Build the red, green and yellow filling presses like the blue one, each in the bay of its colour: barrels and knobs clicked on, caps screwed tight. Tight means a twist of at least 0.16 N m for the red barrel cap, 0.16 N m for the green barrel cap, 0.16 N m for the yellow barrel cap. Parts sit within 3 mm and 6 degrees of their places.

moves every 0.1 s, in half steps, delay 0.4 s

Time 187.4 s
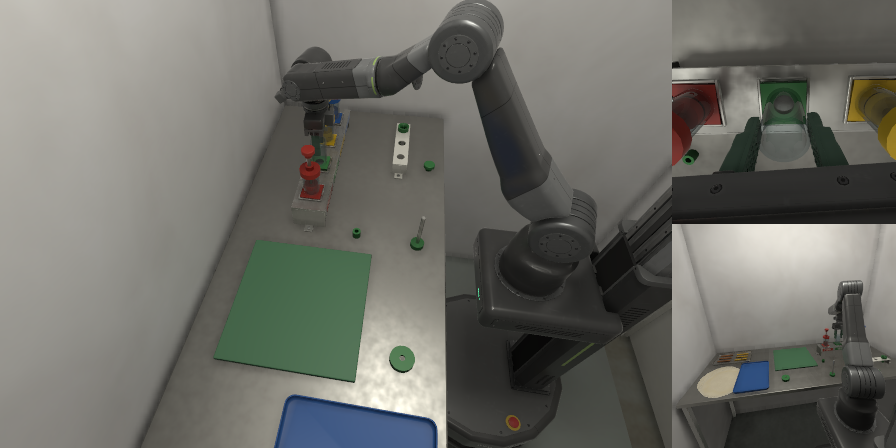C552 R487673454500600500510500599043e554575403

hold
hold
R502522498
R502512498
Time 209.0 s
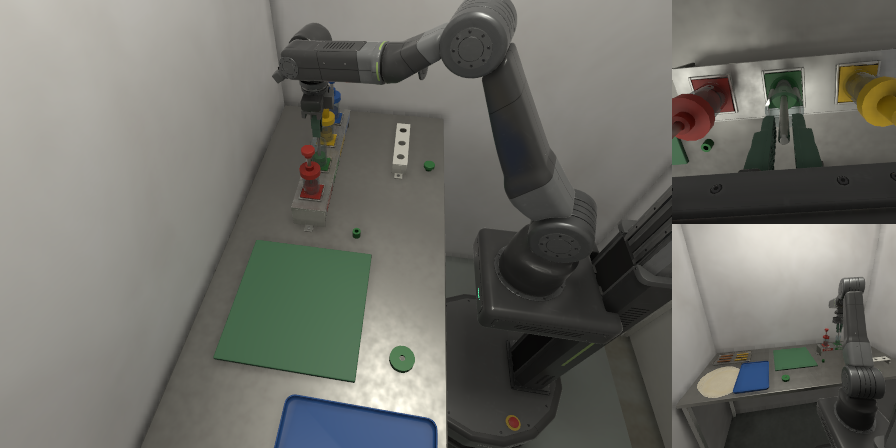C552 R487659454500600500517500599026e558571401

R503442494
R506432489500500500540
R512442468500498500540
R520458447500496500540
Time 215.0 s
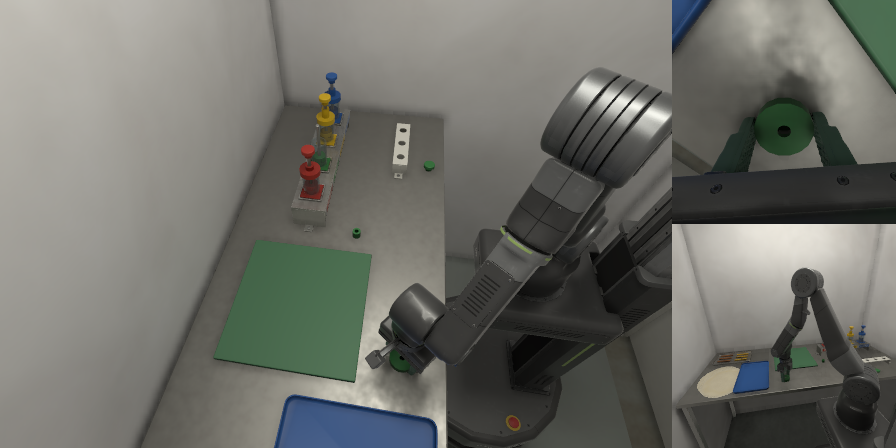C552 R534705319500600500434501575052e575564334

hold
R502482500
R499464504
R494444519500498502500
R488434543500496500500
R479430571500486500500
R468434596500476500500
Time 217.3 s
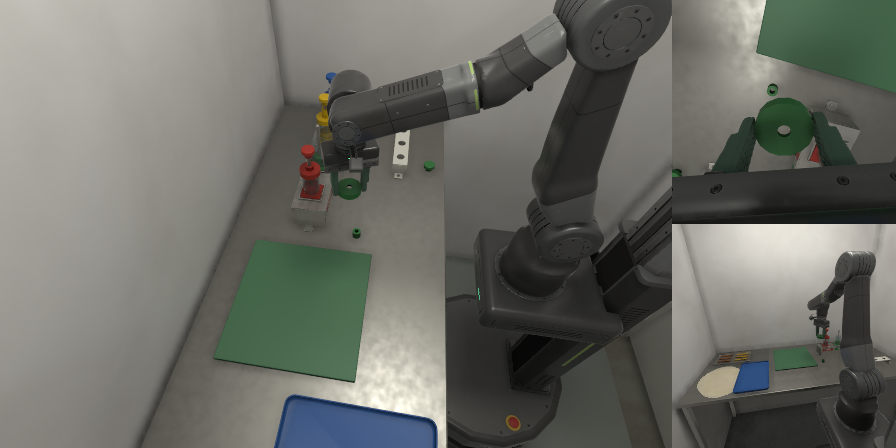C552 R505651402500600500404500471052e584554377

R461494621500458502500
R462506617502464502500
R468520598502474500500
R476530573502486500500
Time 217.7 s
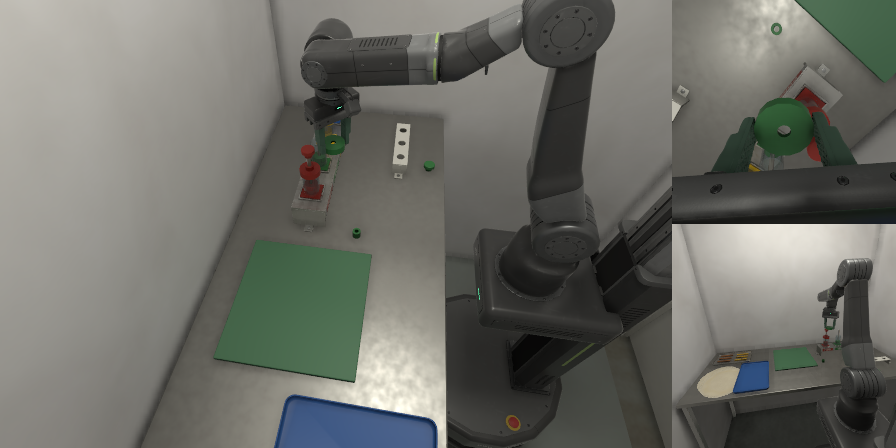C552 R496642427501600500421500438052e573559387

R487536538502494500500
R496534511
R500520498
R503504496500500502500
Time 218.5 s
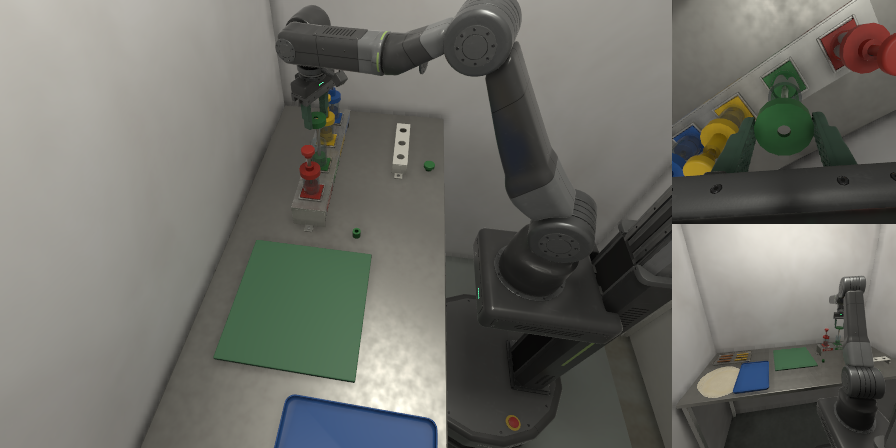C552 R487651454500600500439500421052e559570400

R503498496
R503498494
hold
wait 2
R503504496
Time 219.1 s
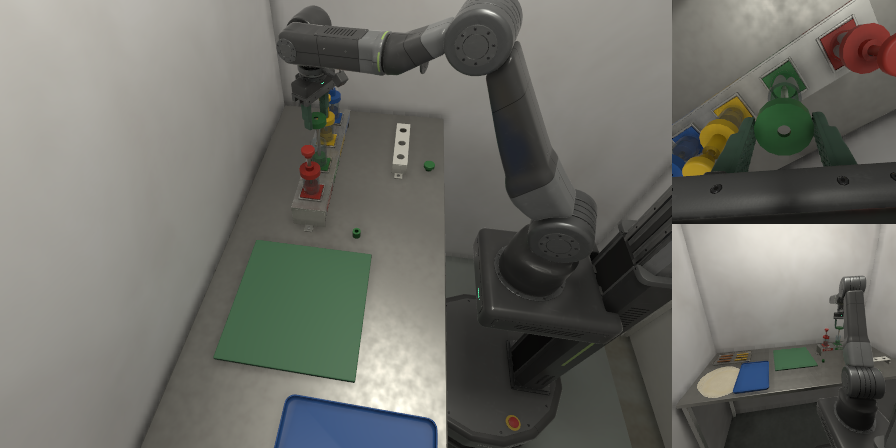C552 R487651454500600500439500421052e559570400

R505510495
R505512495
R503512496
R500516498
R500518498
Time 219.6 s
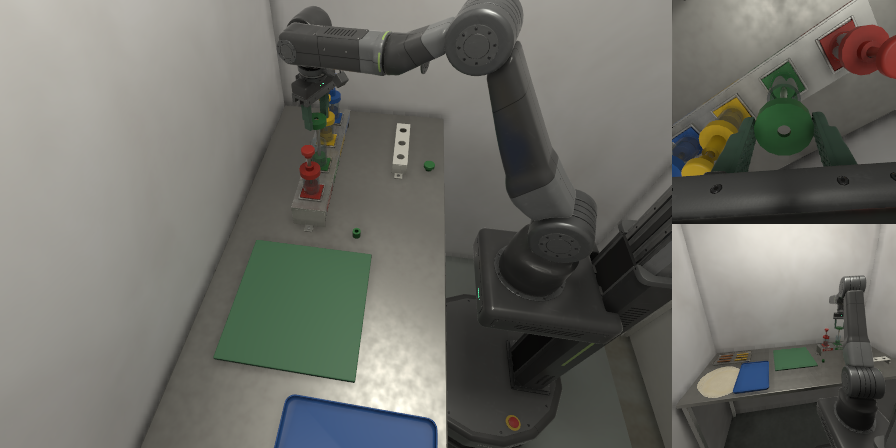C552 R487652454500600500439500421052e560570400

R500526500
R502536500
R502540500
R502538498
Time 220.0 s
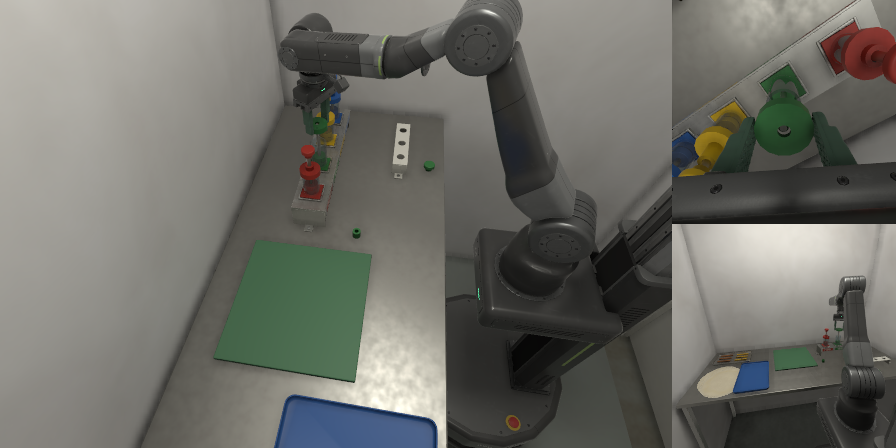C552 R487655453500600500439500421052e559570400

R500530498
R502522498
R502512498
hold
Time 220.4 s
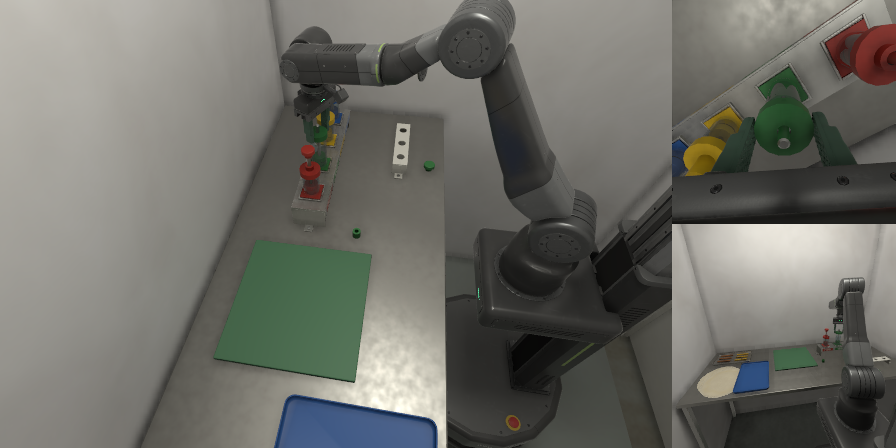C552 R487663454500600500439500421052e557572401

hold
R500502498500530500505
R500502498500562500500
R500502498500586500500
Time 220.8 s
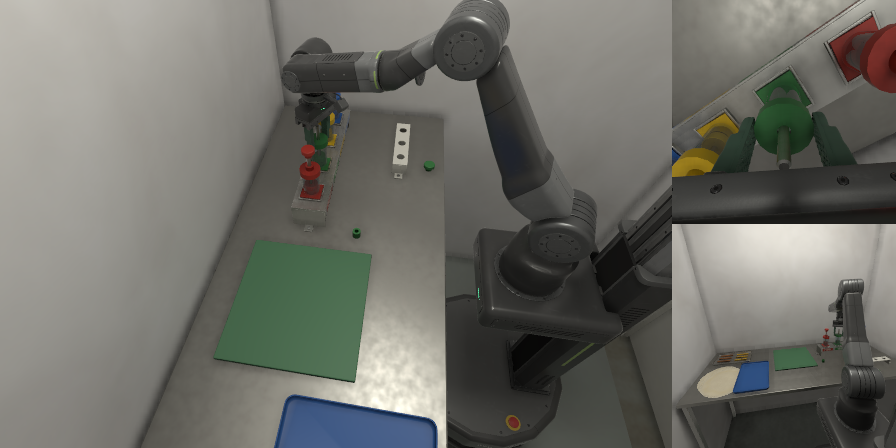C552 R487667454500600500439500421052e556573402

R500502498500602500500
R500502498500610500500
R500502498500612500500
R500502498500612500500
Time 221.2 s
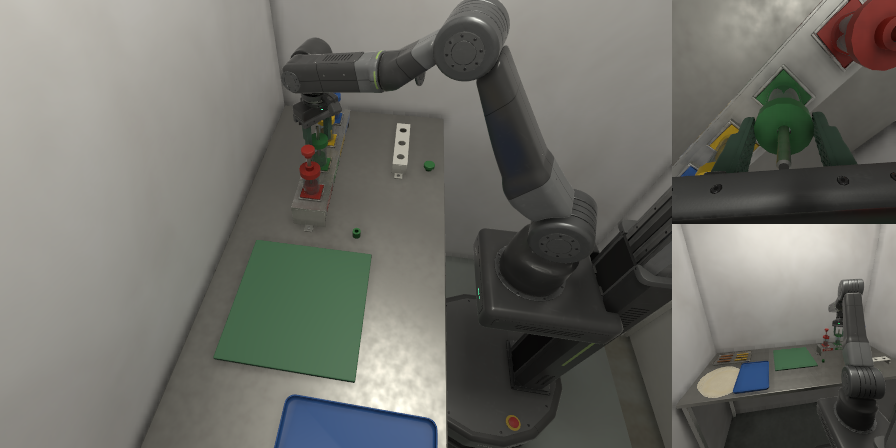C552 R487667454500600500413500450052e556573402

R500500498500610500500
R500500498500610500500
R502500498500612500500
R502500498500612500500
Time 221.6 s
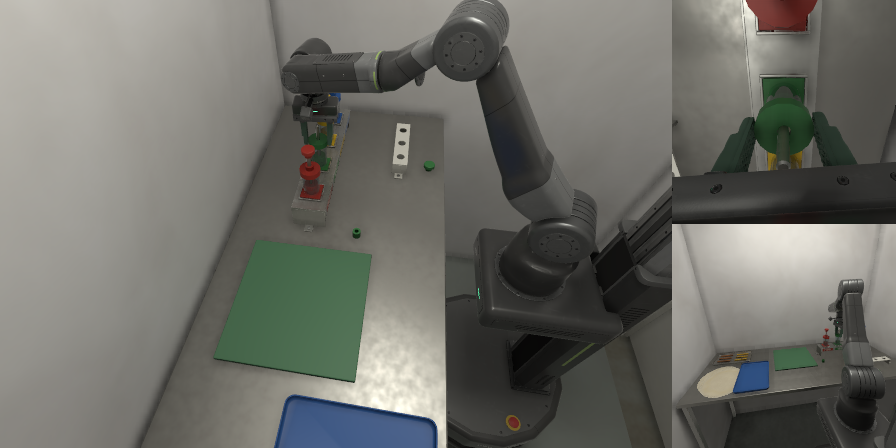C552 R487667454500600500404500529053e556573402

R502500498500612500500
R502500498500612500500
R502500498500610500500
R502500498500610502500
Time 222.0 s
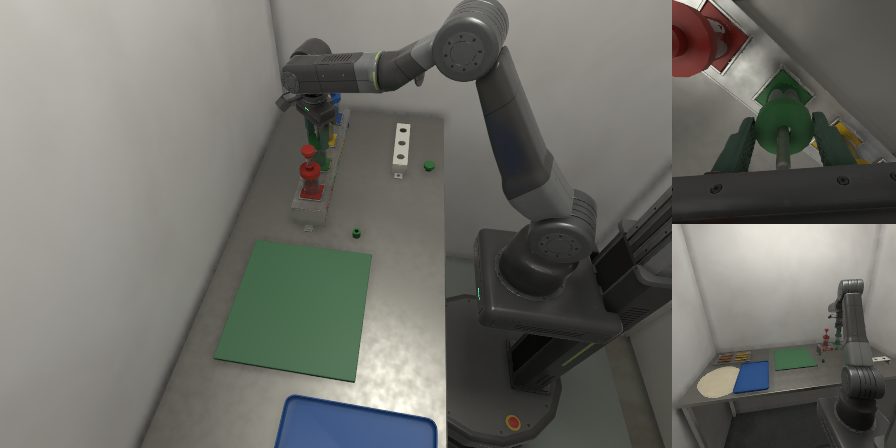C552 R487667454500600500456500590053e555573402

R502500498500612502500
R502500498500612500500
R503498496498610500500
R503498496498610500500
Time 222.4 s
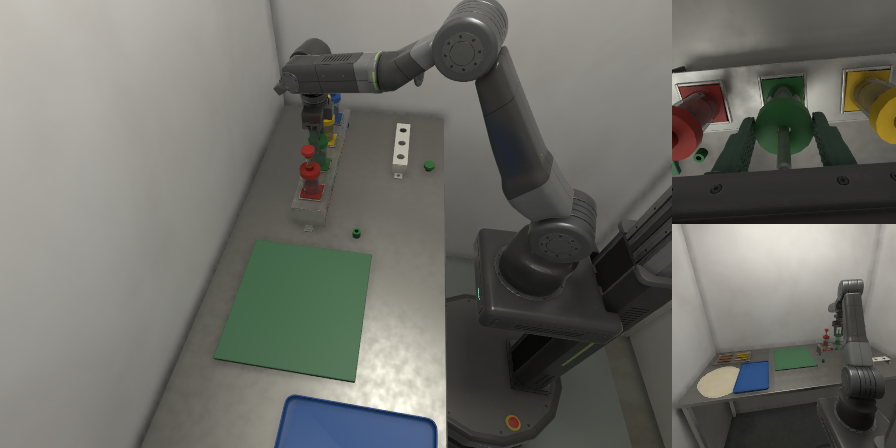C552 R487667454500600500536500593053e556573402

R503498496500610500500
R503498496500610502500
R503498496500610502500
R501498496500610500500
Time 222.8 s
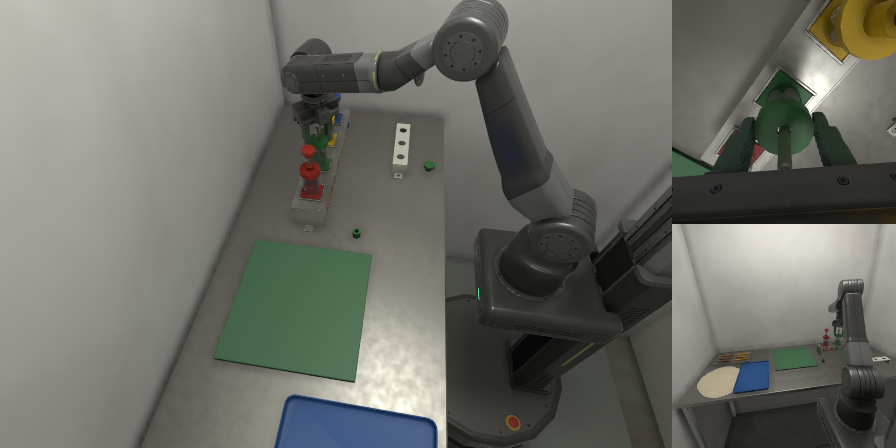C552 R487668454500600500593500536053e555573402

R501498496500608500500
R501498496500608502500
R501498496500610502500
R501498496500610500500
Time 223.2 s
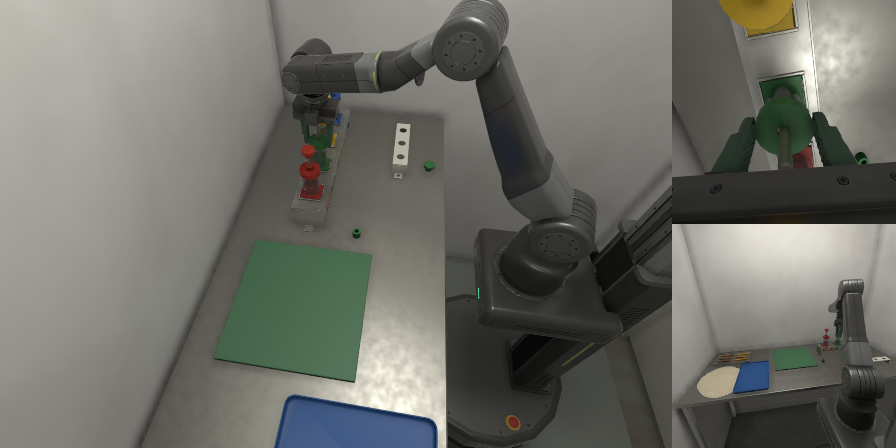C552 R487668454500600500590500456053e556573402

R501498496500608500500
R501498496500594500500
R500498498500574500510
R500496498500544500500
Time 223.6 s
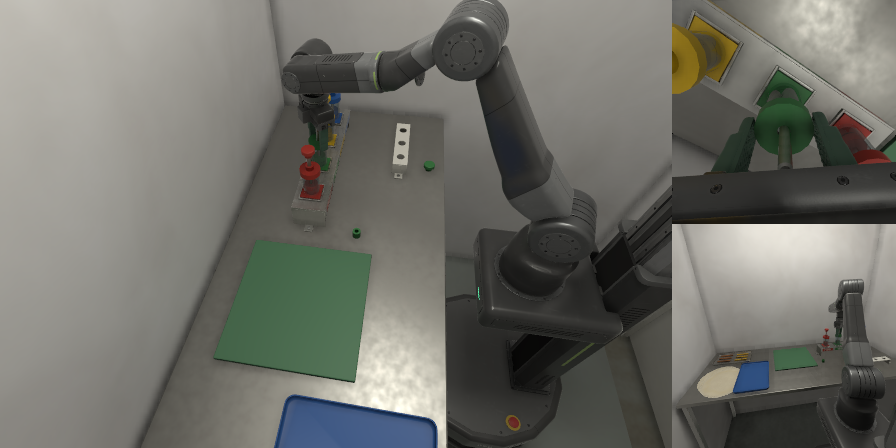C552 R487668454500600500529500404053e556573402

hold
hold
hold
hold
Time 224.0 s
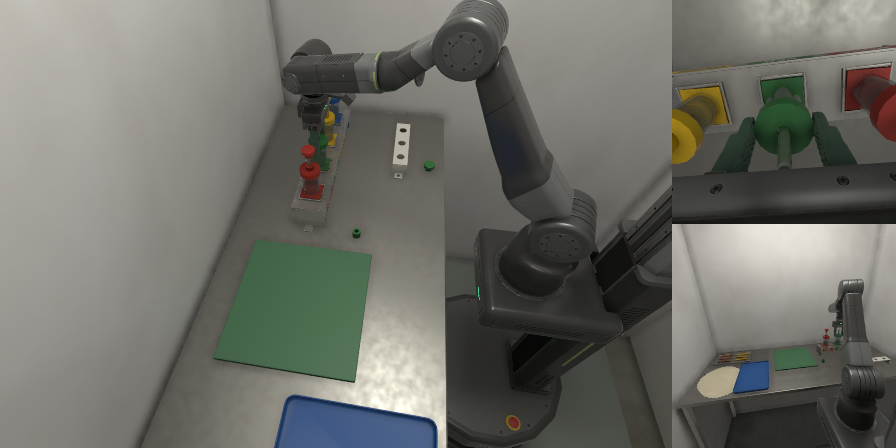C552 R487668454501600500475500403053e555573402

R502500498500494500500
R502500498500470500500
R500498498500442500500
R500498498500416500500
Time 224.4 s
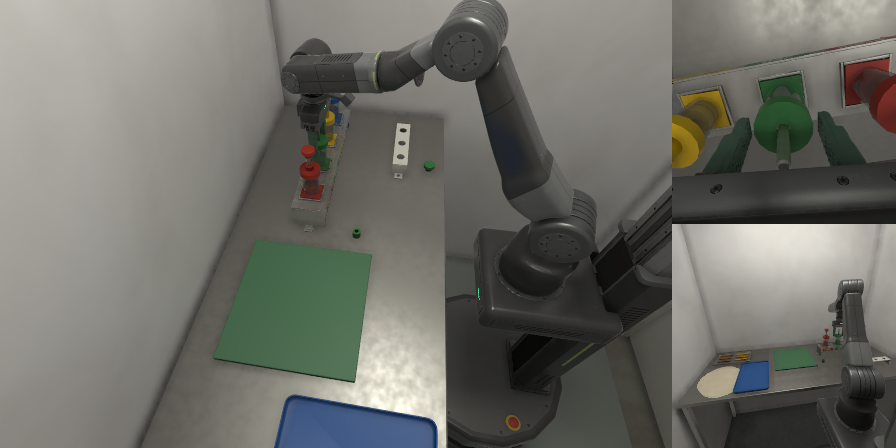C552 R487667454500600500474500403063e555573402

R502498498500398502500
R502498498500392502500
R502498498500390500500
R500498498500390500500
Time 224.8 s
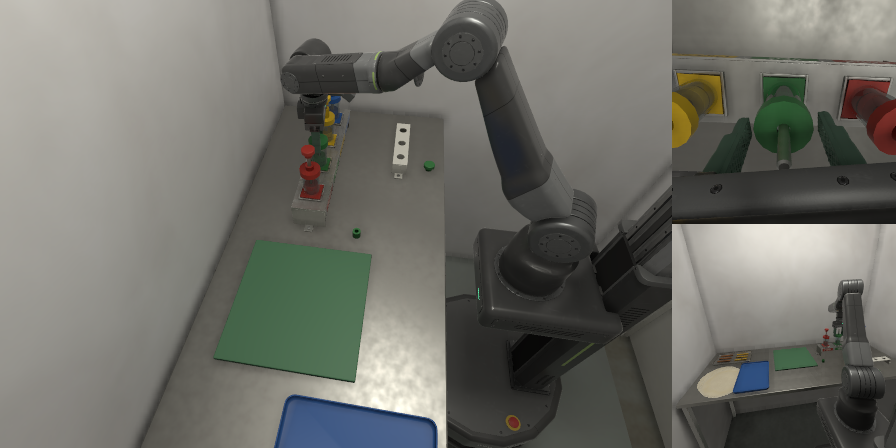C552 R487668454501600500513500401063e555573402

R500498498500390500500
R502498498500390500500
R502498498500390500500
R502498498500390500500
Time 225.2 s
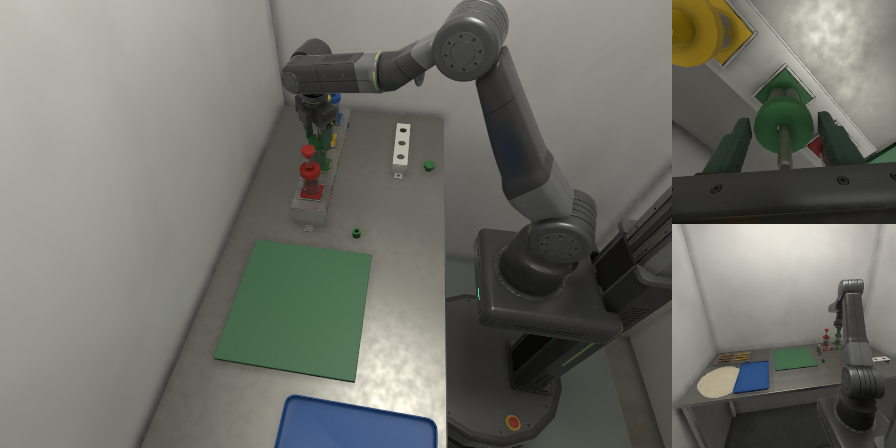C552 R487668454500600500582500442063e555573402

R502498498500390500500
R502498498500390500500
R502498498500390500500
R502498498500392500500
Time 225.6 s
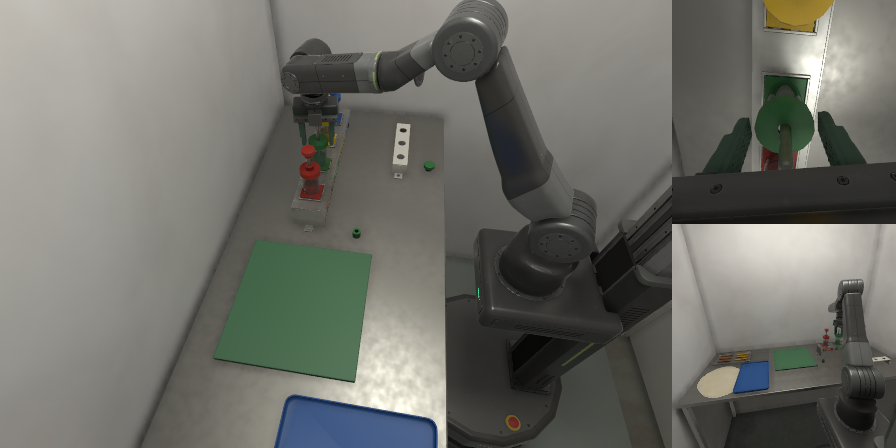C552 R487668454500600500598500521063e555573402

R500498498500392500500
R500500498500390500500
R502500498500390500500
R502498498500390500500
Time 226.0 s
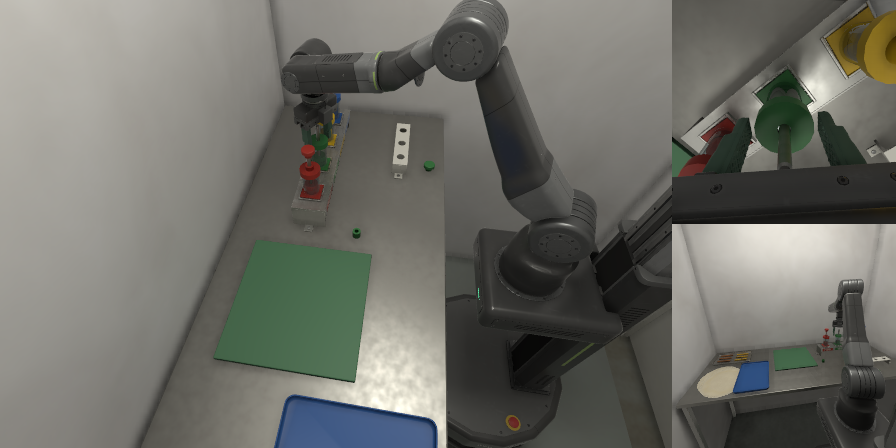C552 R487667454500600500552500586063e556573402

R502496498500390500500
R502498498500390500500
R502498498500390500500
R502498498500390500500
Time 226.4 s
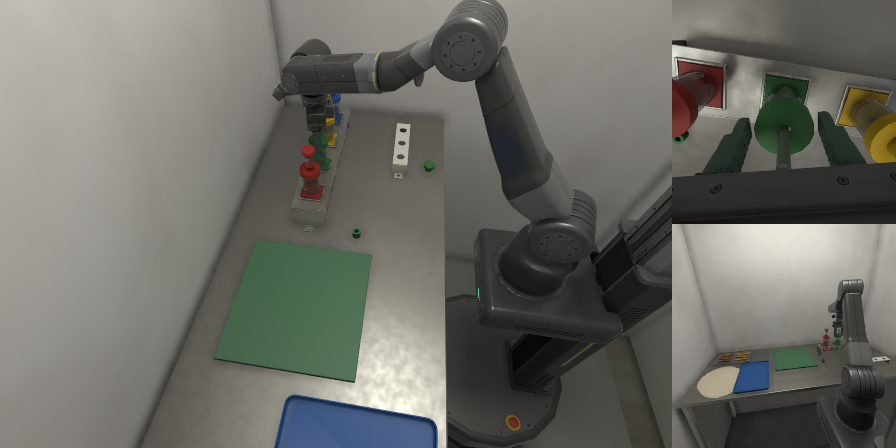C552 R487668454500600500472500596063e555573402

R500498498500390502500
R500498498500390502500
R502498498500390500500
R502498498500390500500
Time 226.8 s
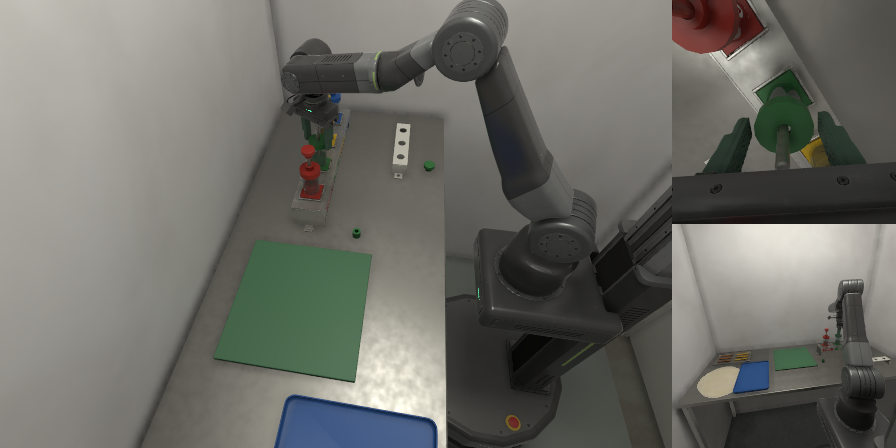C552 R487668454501600500410500545063e555573402

R502500498500394500495
R502500498500408500500
R503498496500426500500
R500498498500456500500
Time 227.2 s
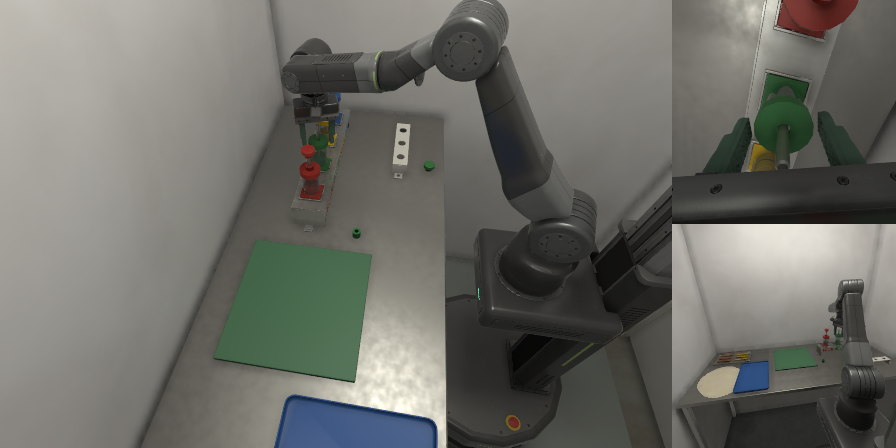C552 R487667454500600500407500464063e555573402

R500498498500484500495
hold
R502498498500502502495
hold
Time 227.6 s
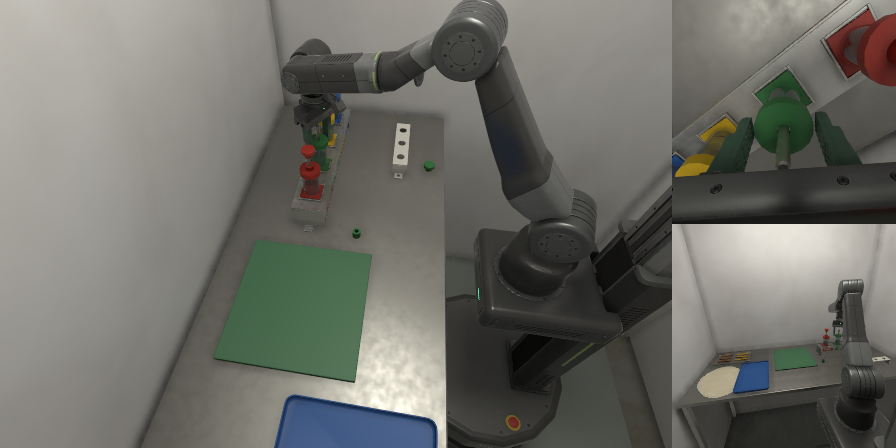C552 R487668454501600500438500421058e555573402

R502498498500500500500
hold
hold
R501498496500530500500
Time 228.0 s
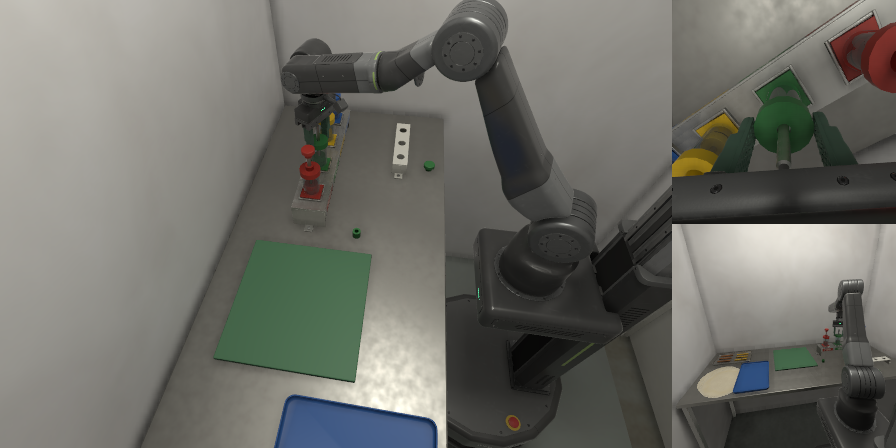C552 R487668454500600500439500421053e556573402

R501498496500562500500
R501498496500586500500
R502498498500602500500
R502498498500608500500
R501498496500610500500
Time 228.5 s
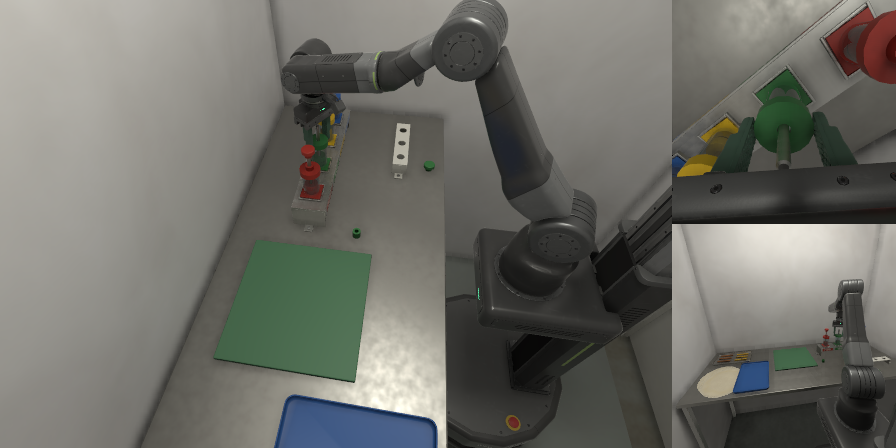C552 R487668454500600500423500436053e555573402

R501498496500610500500
R501498496500610500500
R501498496500610500500
R501498496500610500500
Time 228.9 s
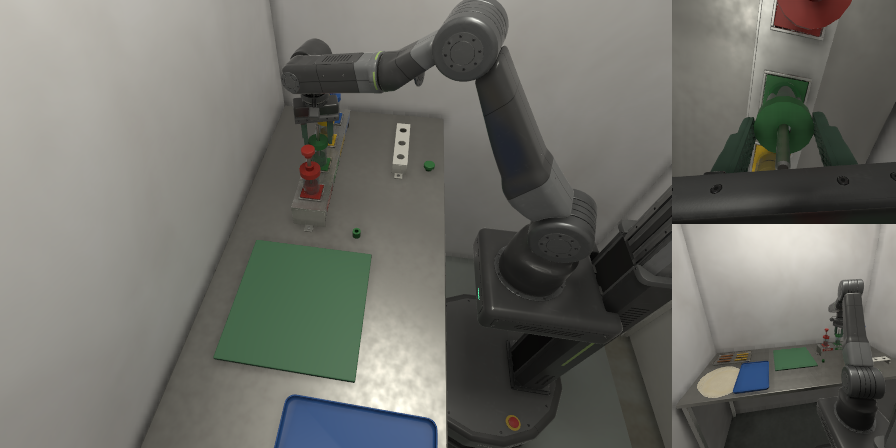C552 R487668454500600500400500510053e556573402

R500498498500610500500
R500498498500610500500
R500498498500610500500
R500498498500610500500
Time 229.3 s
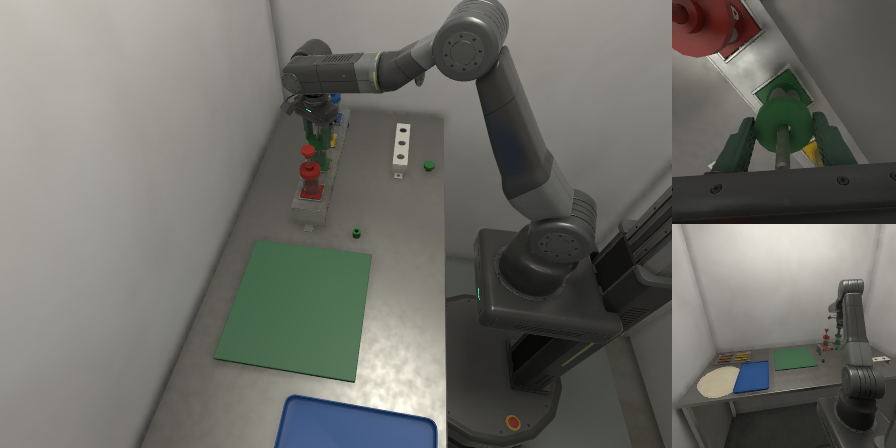C552 R487668454500600500439500580053e556573402

R500498498500610500500
R500498498500610500500
R500498498500610502500
R500498498500610502500
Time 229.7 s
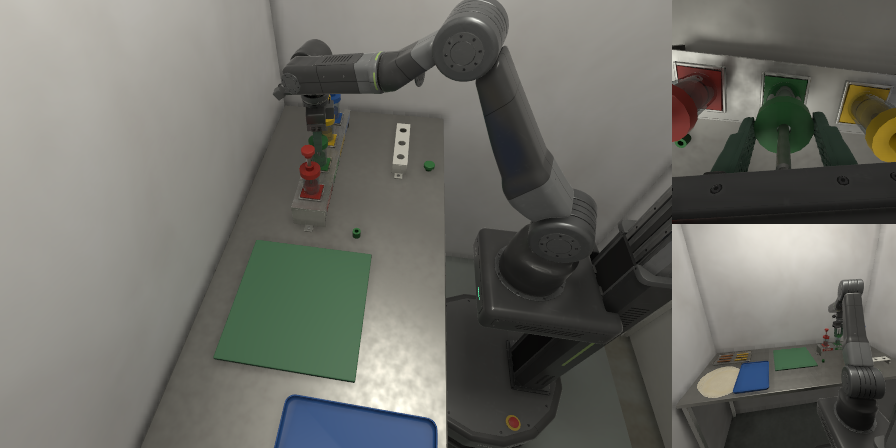C552 R487668454500600500527500596053e555573402

R500498498500610500500
R500498498500610500500
R500498498500610502500
R500498498500610502500
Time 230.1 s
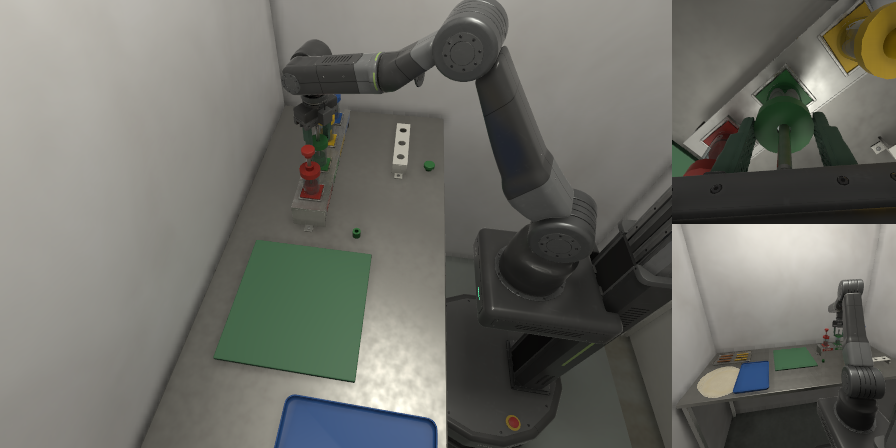C552 R487668454500600500584500554053e555573402

R500498498500610500500
R502498498500610500500
R502498498500610500500
R502498498500610500500
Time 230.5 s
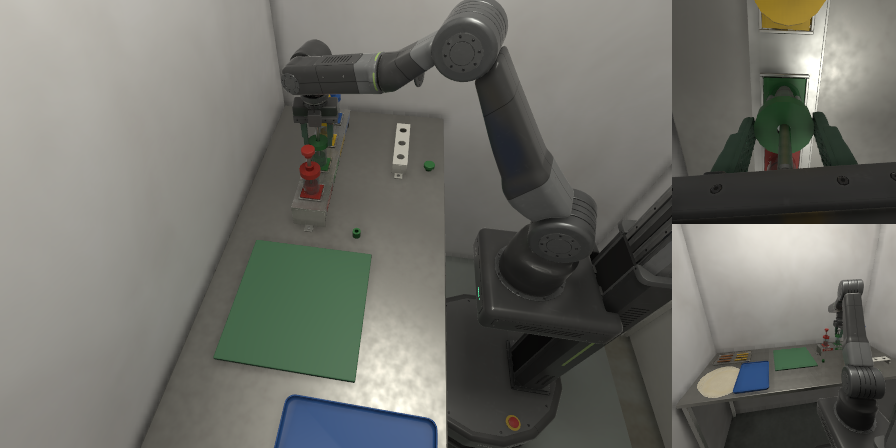C552 R487668454500600500594500465053e555573402

R502498498502610500500
R502498498500606500500
R503498496500594500500
R503498496500574500510
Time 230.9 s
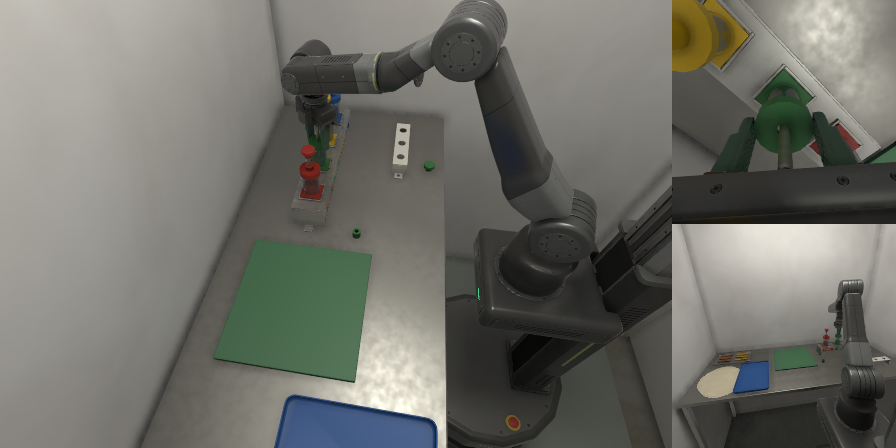C552 R487668454500600500548500412053e555574402

R503498496500542500500
R502498498500516500500
hold
hold
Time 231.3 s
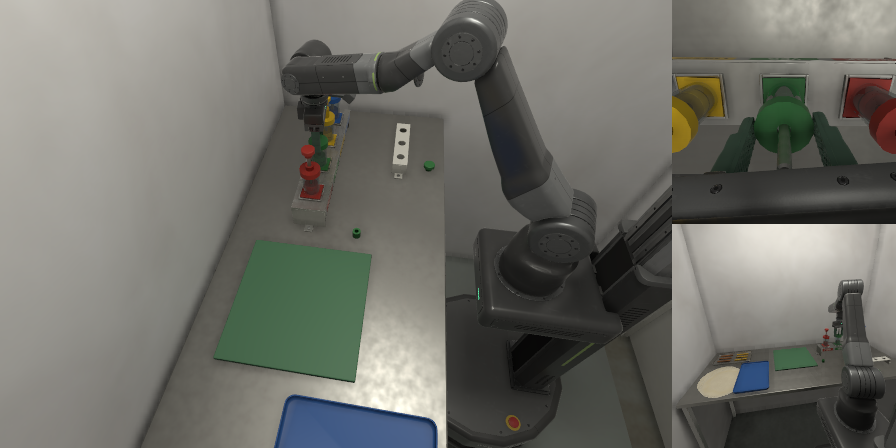C552 R487668454500600500481500402053e555573402

hold
R500498498500494500500
R500498498500472500500
R503498496500448500500
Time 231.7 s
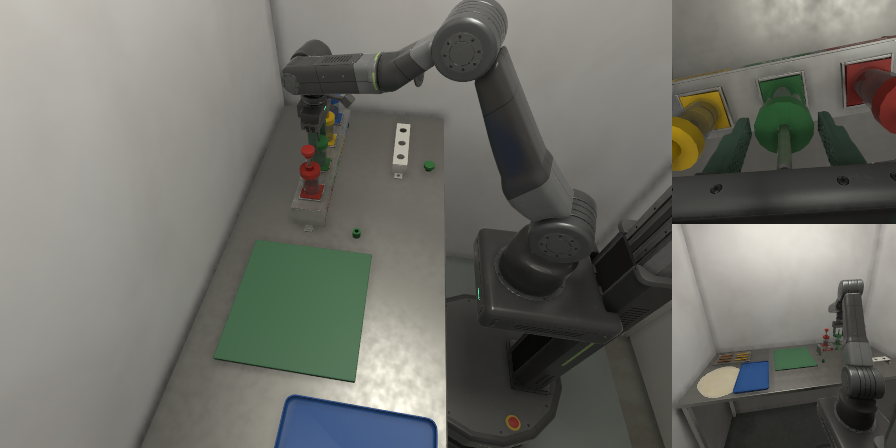C552 R487668454500600500474500404063e555573402

R503498496500426500500
R502498498500410500500
R500498498500404502500
R500500498500402502500
